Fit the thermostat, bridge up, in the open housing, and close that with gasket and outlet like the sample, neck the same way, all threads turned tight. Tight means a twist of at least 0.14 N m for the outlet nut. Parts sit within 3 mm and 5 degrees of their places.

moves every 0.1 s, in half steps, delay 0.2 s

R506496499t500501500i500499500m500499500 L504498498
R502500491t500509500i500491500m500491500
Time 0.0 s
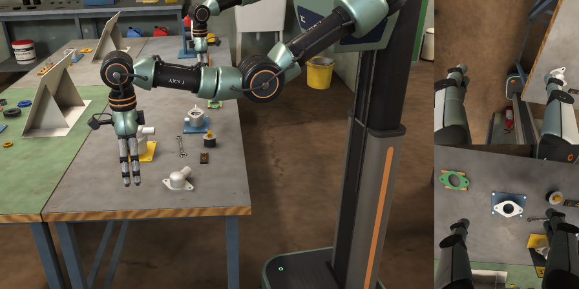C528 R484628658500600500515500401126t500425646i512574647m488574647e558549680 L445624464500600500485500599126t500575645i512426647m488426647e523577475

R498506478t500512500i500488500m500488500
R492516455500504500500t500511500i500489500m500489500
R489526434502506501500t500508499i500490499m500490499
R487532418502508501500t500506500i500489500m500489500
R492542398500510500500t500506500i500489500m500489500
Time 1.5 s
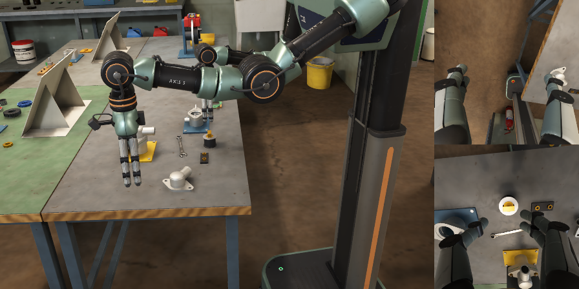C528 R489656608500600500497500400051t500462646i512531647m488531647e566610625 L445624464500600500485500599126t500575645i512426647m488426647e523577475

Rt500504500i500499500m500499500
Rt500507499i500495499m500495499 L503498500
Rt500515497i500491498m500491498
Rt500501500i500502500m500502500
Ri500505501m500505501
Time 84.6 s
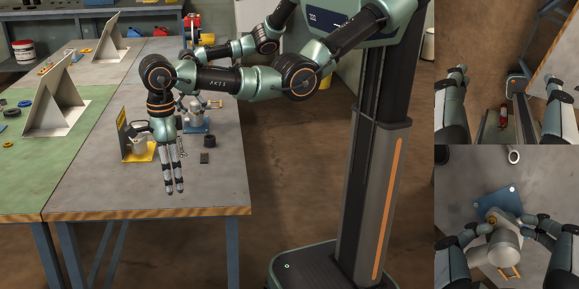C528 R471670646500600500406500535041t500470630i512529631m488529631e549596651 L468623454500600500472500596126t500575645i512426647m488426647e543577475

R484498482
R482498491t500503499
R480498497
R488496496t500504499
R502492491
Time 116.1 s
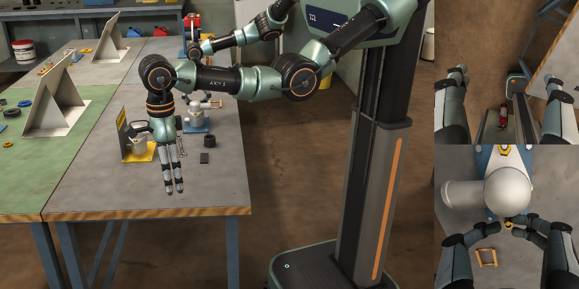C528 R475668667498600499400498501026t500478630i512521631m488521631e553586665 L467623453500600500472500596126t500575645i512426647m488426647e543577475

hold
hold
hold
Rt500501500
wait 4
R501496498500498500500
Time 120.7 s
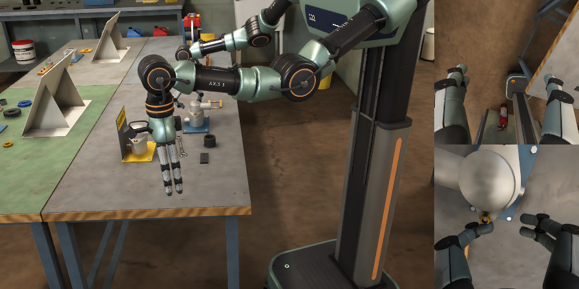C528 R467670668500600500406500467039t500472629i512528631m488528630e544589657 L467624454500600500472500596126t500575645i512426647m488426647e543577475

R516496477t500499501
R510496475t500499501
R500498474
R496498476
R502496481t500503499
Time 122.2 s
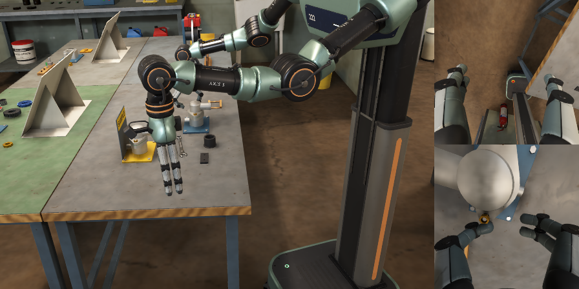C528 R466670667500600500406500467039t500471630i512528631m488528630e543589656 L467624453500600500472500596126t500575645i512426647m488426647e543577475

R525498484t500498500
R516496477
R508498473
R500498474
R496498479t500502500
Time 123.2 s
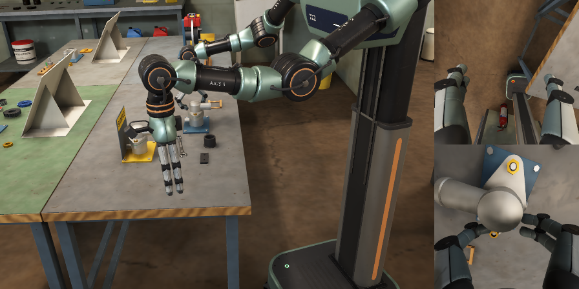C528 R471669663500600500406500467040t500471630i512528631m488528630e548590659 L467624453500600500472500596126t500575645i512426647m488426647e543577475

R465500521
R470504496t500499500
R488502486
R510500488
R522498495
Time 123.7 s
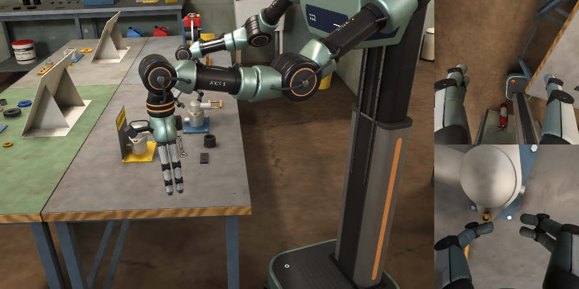C528 R466670668501600500406500467040t500471629i512528631m488528630e542589656 L467624453500600500472500596126t500575645i512426647m488426647e543577475

R525498492
R523498485
R516496477
R510498475
R500498474
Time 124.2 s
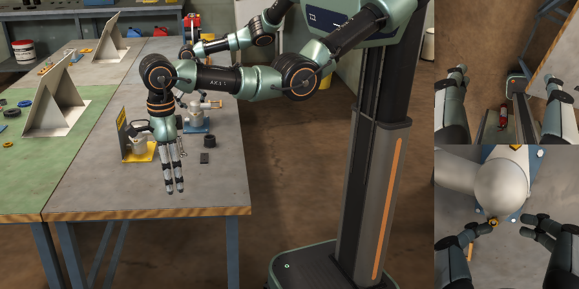C528 R470670666500600500406500467041t500470630i512528631m488528630e546589658 L468623454500600500472500596126t500575645i512426647m488426647e543577475

R496498476t500502500
R501496483t500503500
R512494492
R517492508t500504499
R518492522t500502499
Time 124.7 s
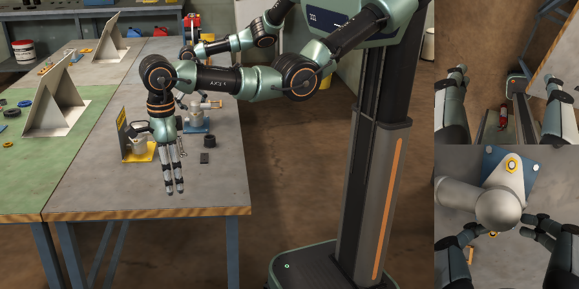C528 R471670662500600500406500467041t500470630i512529631m488528630e548590658 L467624453500600500472500596126t500575645i512426647m488426647e543577475

R514492521t500500499
R508494512t500499500
R503496503
hold
hold
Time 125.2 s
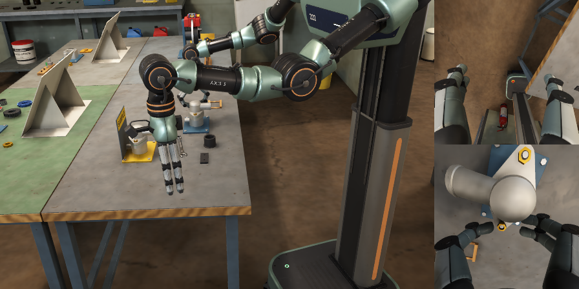C528 R473669666500600500406500467039t500471629i512528631m488528630e550588661 L467623453500600500472500596126t500575645i512426647m488426647e543577475

hold
R477500512
R457502522
R463502508
R486504492
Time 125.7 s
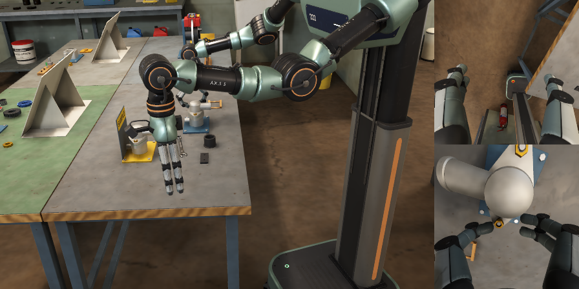C528 R469669668500600500406500467040t500471629i512528631m488528630e544589658 L468623453500600500472500596126t500575645i512426647m488426647e543577475

R508500491
R521498493
R523498490
R523498485
R516496477t500499501
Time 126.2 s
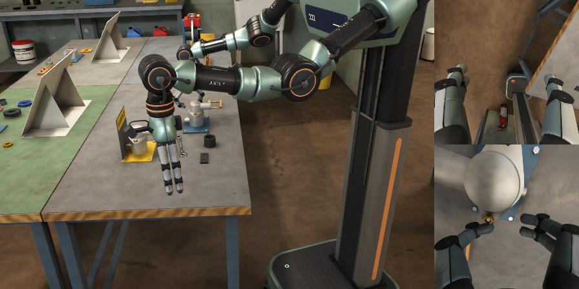C528 R469670668500600500406500467039t500472629i512528631m488528630e545589658 L467623454500600500472500596126t500575645i512426647m488426647e543577475

R510496475
R500498474
R495498478t500502500
R501496483
R511494493t500504499
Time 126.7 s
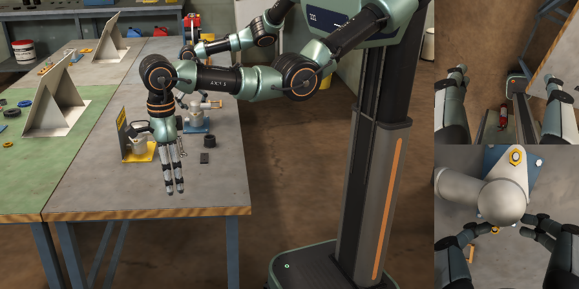C528 R470670663500600500406500467043t500468630i512528631m488528630e547590657 L468623453500600500472500596126t500575645i512426647m488426647e543577475

R515492520
R507492542
R485496542t500499500
R465502521
R471502495t500499500
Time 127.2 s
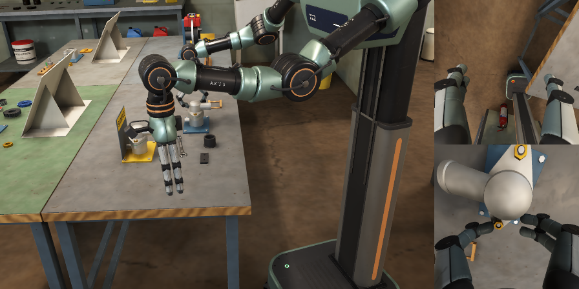C528 R470669668500600500406500467039t500472629i512528631m488528630e546588659 L468623453500600500472500596126t500575645i512426647m488426647e543577475

R490502484
R510500488
R521498493
R525498492
R523498485
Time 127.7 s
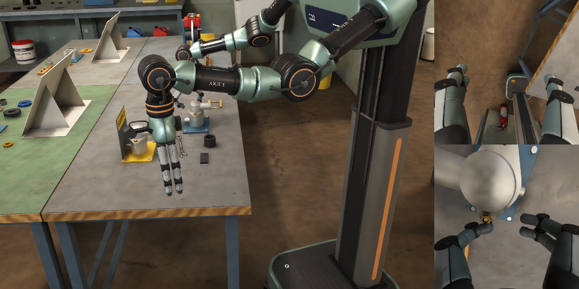C528 R467670668500600500406500466040t500471629i512528631m488528630e544589657 L467624454500600500472500596126t500575645i512426647m488426647e543577475

R516496477
R508496473
R500498474t500502500
R496498479
R503496484
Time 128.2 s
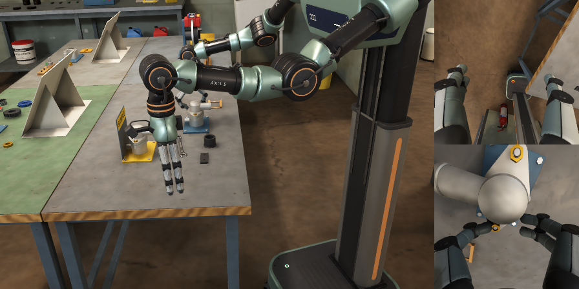C528 R470670664500600500406500467042t500468630i512528631m488528630e547590658 L468623453500600500472500596126t500575645i512426647m488426647e543577475

R512494494t500504500
R512492520
R505492542
R484494539t500499500
R465500521
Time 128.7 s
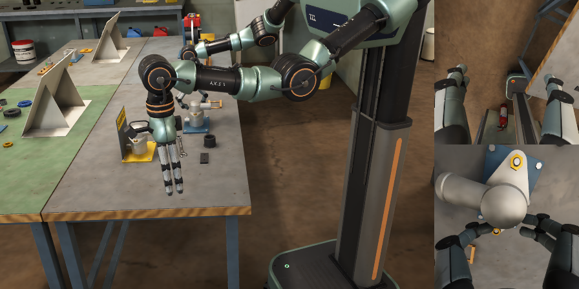C528 R471669667500600500406500467039t500472630i512528631m488528630e548589660 L468623453500600500472500596126t500575645i512426647m488426647e543577475

R470504496
R491504485
R512500489
R522498495
R525498492
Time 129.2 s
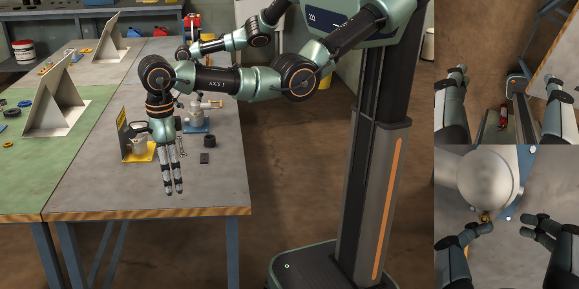C528 R467670668500600500406500467039t500472629i512528631m488528630e543589656 L467624453500600500472500596126t500575645i512426647m488426647e543577475

R523498485t500499500
R516498477
R508498473
R500498474
R496498479
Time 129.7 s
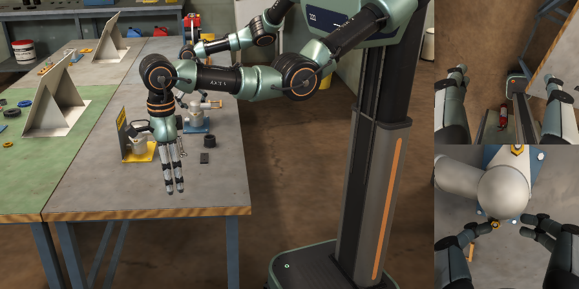C528 R471670664500600500406500467042t500469630i512528631m488528630e547590658 L468623453500600500472500596126t500575645i512426647m488426647e543577475

R503496484t500503500
R511492493
R513492518t500504500
R507492542
R486496540t500500499
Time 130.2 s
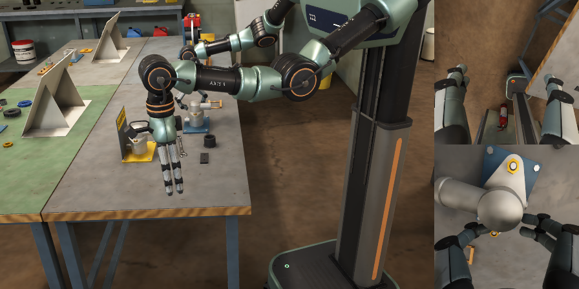C528 R471669663500600500406500467040t500471630i512529631m488528630e548590659 L467624453500600500472500596126t500575645i512426647m488426647e543577475

R465500521t500499500
R470504496
R490502484
R510500488
R521498493
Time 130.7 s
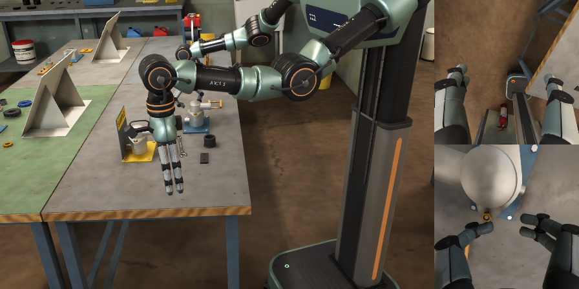C528 R466670668501600500406500467040t500471630i512528631m488528630e542589656 L467624453500600500472500596126t500575645i512426647m488426647e543577475

R523498490
R523498485
R516498477
R510498475
R500498474
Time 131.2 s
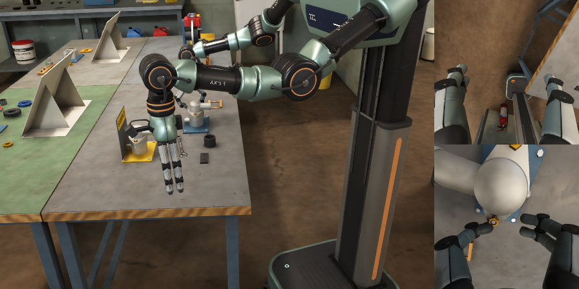C528 R470670666500600500406500466041t500470630i512528631m488528630e546589658 L468623454500600500472500596126t500575645i512426647m488426647e543577475

R496498476
R502496481
R512494492t500504499
R518492509
R518492522
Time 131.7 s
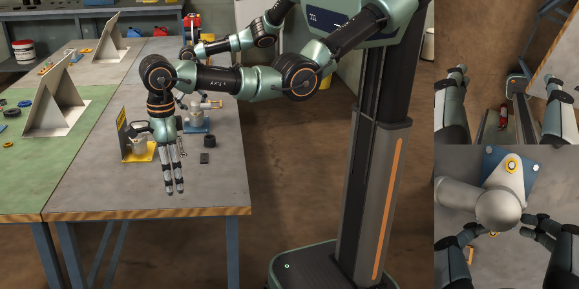C528 R471670662500600500406500467041t500470630i512528631m488528630e548590658 L467624453500600500472500596126t500575645i512426647m488426647e543577475

R514492521t500499500
R507496511t500499500
R503496503
hold
hold
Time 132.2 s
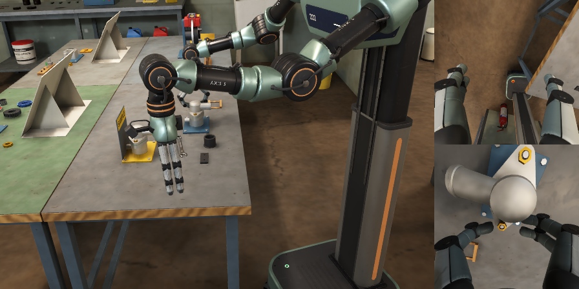C528 R473669665500600500406500467040t500471629i512528631m488528630e550588661 L467623453500600500472500596126t500575645i512426647m488426647e543577475

R503498500
R499498502
R477500512
R458502520
R465504508
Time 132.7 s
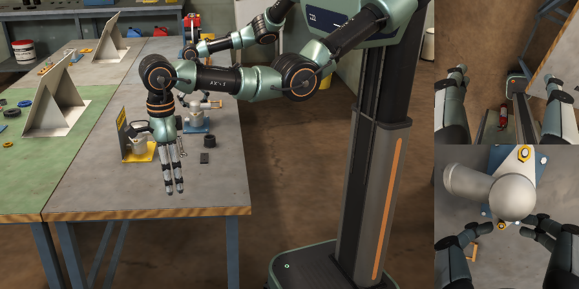C528 R471669667500600500406500467040t500471629i512528631m488528630e548588660 L468623453500600500472500596126t500575645i512426647m488426647e543577475

R486504492
R509500489
R521496493
R523498490
R523498485t500500501
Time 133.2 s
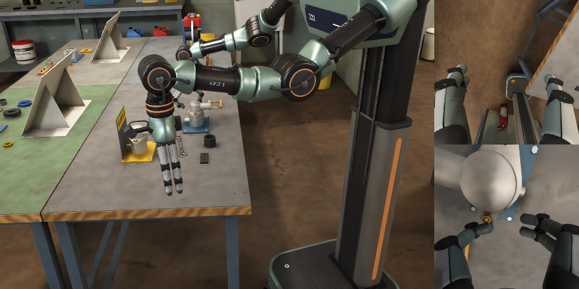C528 R468670668500600500406500467040t500471629i512528631m488528630e544589657 L467623454500600500472500596126t500575645i512426647m488426647e543577475

R515496478
R509498476
R500498474
R496498476
R501496483
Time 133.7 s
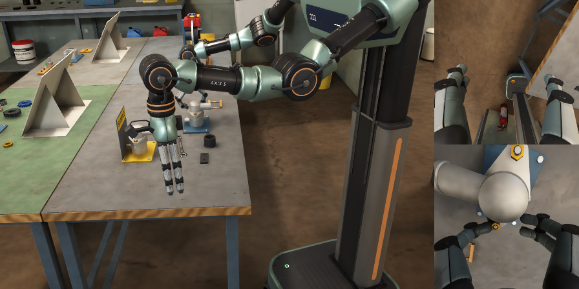C528 R471670664500600500406501467042t500469630i512528631m488528630e547590658 L468623453500600500472500596126t500575645i512426647m488426647e543577475

R511494493t500503499
R513492518t500503499
R507492542
R486496540t500500499
R465502521t500499500
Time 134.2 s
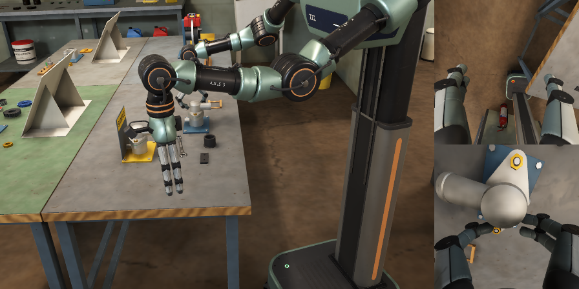C528 R471669666500600500406500467040t500471629i512528631m488528630e548589660 L467624453500600500472500596126t500575645i512426647m488426647e543577475

R470504496t500499500
R490502484
R510498488
R522498495
R525498492
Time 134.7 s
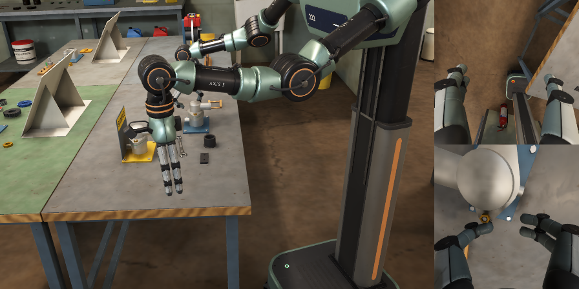C528 R467670668500600500406500467040t500471629i512528631m488528630e543589656 L467624453500600500472500596126t500575645i512426647m488426647e543577475

R523498485
R515496478
R509498476t500500501
R500498477
R498498478t500502500
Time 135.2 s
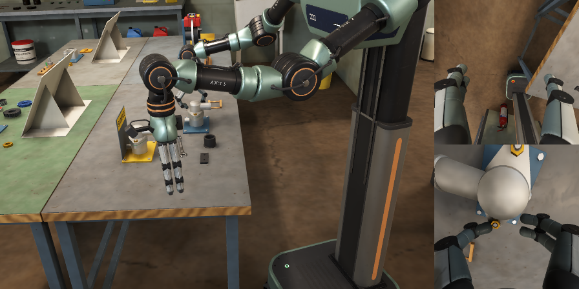C528 R471670665500600500406500467042t500469630i512528631m488528630e547590658 L468623453500600500472500596126t500575645i512426647m488426647e543577475

R504496483t500503500
R511494493t500504500
R513492518t500504499
R506492541t500502499
R486496540t500500499
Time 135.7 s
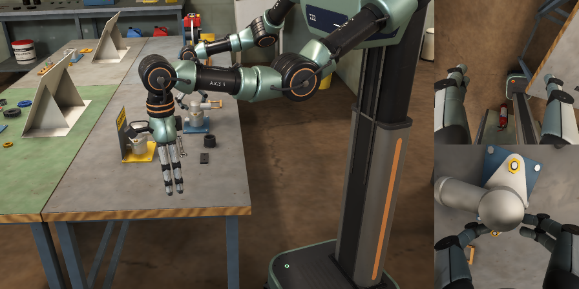C528 R471669663500600500406500467039t500472630i512528631m488528630e548590659 L467624453500600500472500596126t500575645i512426647m488426647e543577475

R465502521t500499500
R470502496
R490502484
R512500489
R522498495
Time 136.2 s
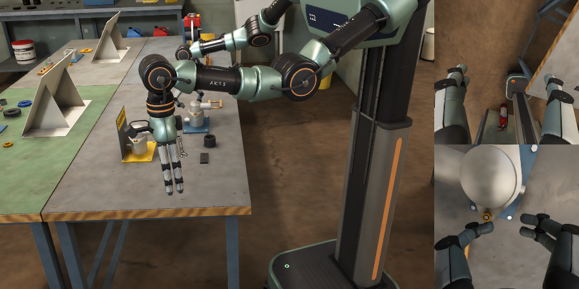C528 R466670668500600500406500467040t500471629i512528631m488528630e542589656 L467624453500600500472500596126t500575645i512426647m488426647e543577475

R525498492
R523498485
R515498478
R507498475t500499500
R499498476
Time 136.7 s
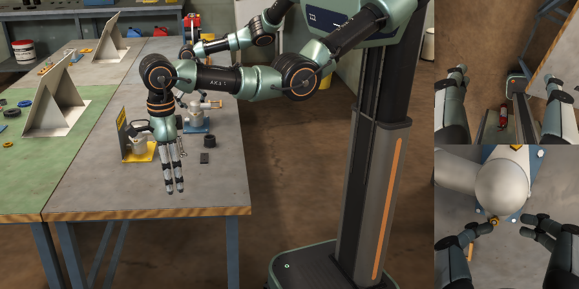C528 R470670666500600500406500467041t500470629i512528631m488528630e547589658 L468623454500600500472500596126t500575645i512426647m488426647e543577475

R498498478t500501500
R504496483t500503500
R513494493t500504500
R513492518t500504500
R507492542t500502500i500498499
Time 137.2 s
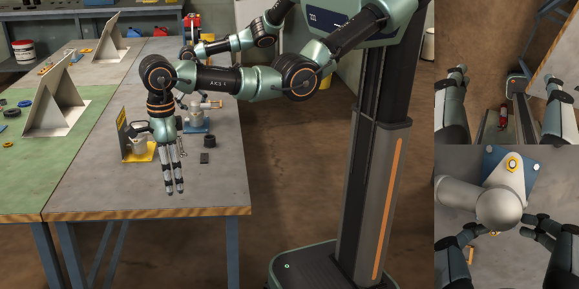C528 R471670662500600500406500467042t500470630i512530631m488528630e548590658 L467624453500600500472500596126t500575645i512426647m488426647e543577475

R486496540
R465500521t500499500
R470502496t500499500
R490502484
R510500488
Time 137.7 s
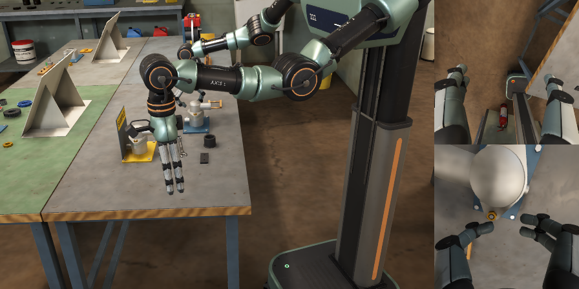C528 R466670668500600500406500467040t500471630i512528631m488528630e542589656 L467624453500600500472500596126t500575645i512426647m488426647e543577475

R522498495
R525498492
R523498485
R513498480
R506498477
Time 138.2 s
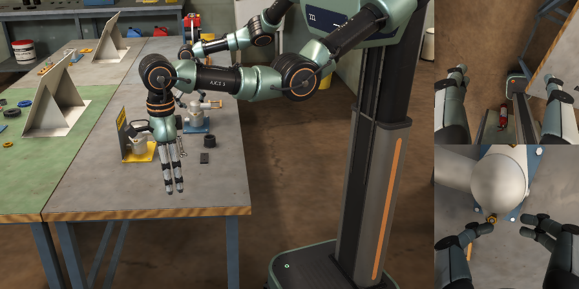C528 R470670667500600500406500466040t500471629i512528631m488528630e546589658 L468623454500600500472500596126t500575645i512426647m488426647e543577475

R500498477
R498498478
R504496483t500503499
R512494489t500504499
R518492507
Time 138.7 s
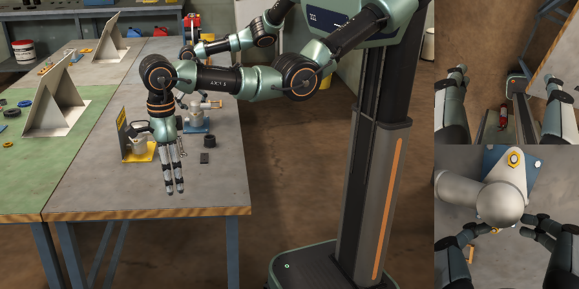C528 R470670662500600500406500467042t500469630i512528631m488528630e547590657 L468623453500600500472500596126t500575645i512426647m488426647e543577475

R517492521t500501500
R514494521
R508496512
Rt500499500
hold
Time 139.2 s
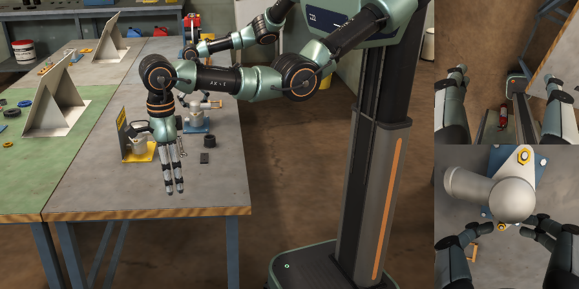C528 R473669666500600500406500467039t500472629i512528631m488528630e550588661 L468623453500600500472500596126t500575645i512426647m488426647e543577475

hold
hold
R477500512
R456502523
R460502509
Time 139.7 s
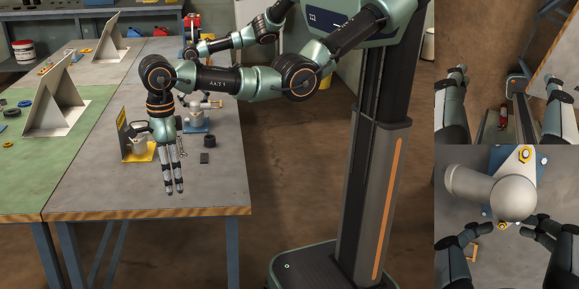C528 R470669667500600500406500467040t500471629i512528630m488528630e548588660 L468623453500600500472500596126t500575645i512426647m488426647e543577475

R486502492
R509500489
R521498493
R525498492
R523498485
